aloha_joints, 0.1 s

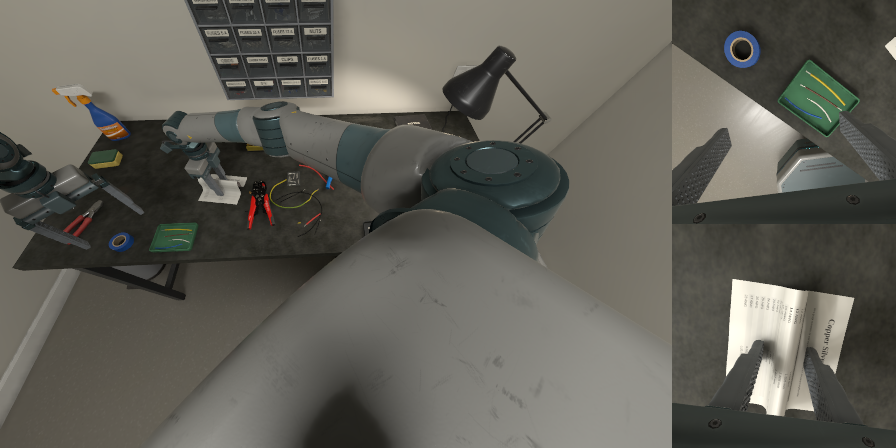R joints 70 10 -81 38 -107 77 -8, 782 -159 13, 0 0 -100, 58 -81 0, 48. L joints 79 21 -79 70 78 -92 48, 729 138 170, 0 0 -100, 0 -100 0, 128. Torso joints 785. Camera 101 -48 692, 32 -36 -87, -74 -67 0
[1.373, 0.371, -1.386, 1.226, 1.357, -1.612, 0.835, 1.00, 1.217, 0.182, -1.414, 0.663, -1.859, 1.345, -0.135, 0.38, 0.785]

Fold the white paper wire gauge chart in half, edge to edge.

[1.373, 0.372, -1.386, 1.230, 1.357, -1.612, 0.837, 1.00, 1.228, 0.203, -1.414, 0.713, -1.858, 1.365, -0.108, 0.30, 0.785]
